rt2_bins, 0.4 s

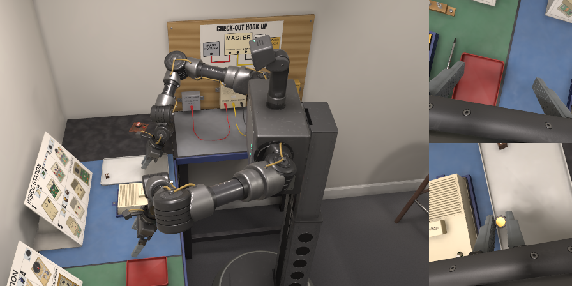R 575 -186 91, 49 6 -87, 11 -99 0, 18. L 546 283 155, 47 6 -88, 13 -99 0, 110. Base. Camera 276 1252 1382, -1 -78 -63, -100 1 0

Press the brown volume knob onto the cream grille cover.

0 103 191 130 127 128 134 255 128 128 128 128 128 128 0 128 128 128
